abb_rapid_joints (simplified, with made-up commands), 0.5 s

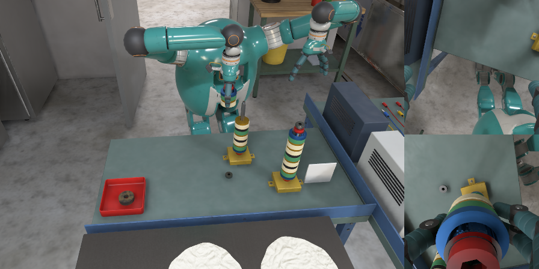R joints 133 68 -83 112 -59 92 101, 398 -129 298, -1 0 -100, -89 47 0, 47, tips 0 -33 145, 12 31 147, -12 32 147. L joints 127 83 -73 117 -59 101 -23, 380 216 323, 0 0 -100, 2 -100 0, 126, tips 0 75 145, 12 -74 146, -12 -74 146. Torso joints 436. Base. Camera 1254 -534 913, -73 26 -64, 34 94 -1
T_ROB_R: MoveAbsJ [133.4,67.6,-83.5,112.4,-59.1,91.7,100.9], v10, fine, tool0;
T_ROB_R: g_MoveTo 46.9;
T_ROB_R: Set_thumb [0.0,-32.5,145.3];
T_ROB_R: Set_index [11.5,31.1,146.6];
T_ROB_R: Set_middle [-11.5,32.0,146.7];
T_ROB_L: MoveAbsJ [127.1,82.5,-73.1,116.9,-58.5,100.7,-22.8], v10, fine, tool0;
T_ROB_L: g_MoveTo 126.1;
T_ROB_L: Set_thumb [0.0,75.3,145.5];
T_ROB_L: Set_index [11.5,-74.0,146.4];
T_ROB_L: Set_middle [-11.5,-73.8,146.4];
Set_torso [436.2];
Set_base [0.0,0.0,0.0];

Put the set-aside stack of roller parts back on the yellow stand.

T_ROB_R: MoveAbsJ [135.5,58.0,-82.5,103.3,-58.0,93.4,102.6], v150, fine, tool0;
T_ROB_R: g_MoveTo 32.5;
T_ROB_R: Set_thumb [0.0,-15.1,140.6];
T_ROB_R: Set_index [11.5,16.6,143.6];
T_ROB_R: Set_middle [-11.5,16.5,142.9];
T_ROB_L: MoveAbsJ [127.1,82.5,-73.1,117.0,-58.5,100.7,-22.7], v10, fine, tool0;
T_ROB_L: Set_thumb [0.0,75.2,145.3];
T_ROB_L: Set_index [11.5,-74.0,146.7];
T_ROB_L: Set_middle [-11.5,-73.8,146.7];
